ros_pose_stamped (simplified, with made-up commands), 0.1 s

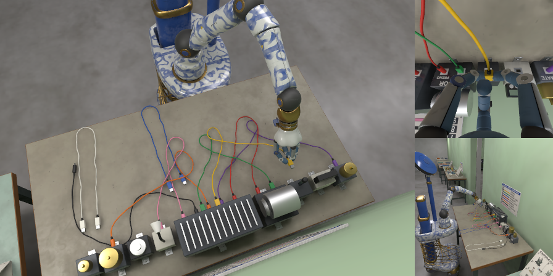R 641 183 85, 55 -4 -84, 46 85 26, 15, tips 0 -4 144, 14 18 141, 18 -10 96. Base. Camera 860 -229 1086, -37 16 -92, 34 94 2
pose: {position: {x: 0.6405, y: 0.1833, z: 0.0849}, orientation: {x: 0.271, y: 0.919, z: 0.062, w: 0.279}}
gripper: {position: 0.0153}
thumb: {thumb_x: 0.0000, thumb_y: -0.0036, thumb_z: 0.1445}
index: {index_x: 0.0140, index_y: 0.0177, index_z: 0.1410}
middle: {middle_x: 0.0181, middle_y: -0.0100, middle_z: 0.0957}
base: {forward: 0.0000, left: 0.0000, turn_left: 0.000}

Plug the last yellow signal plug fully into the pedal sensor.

pose: {position: {x: 0.6555, y: 0.1834, z: 0.0569}, orientation: {x: 0.277, y: 0.916, z: 0.058, w: 0.283}}
gripper: {position: 0.0001}
thumb: {thumb_x: 0.0000, thumb_y: 0.0116, thumb_z: 0.1340}
index: {index_x: -0.0016, index_y: -0.0031, index_z: 0.1287}
middle: {middle_x: 0.0181, middle_y: -0.0100, middle_z: 0.0954}
base: {forward: 0.0002, left: 0.0000, turn_left: 0.000}
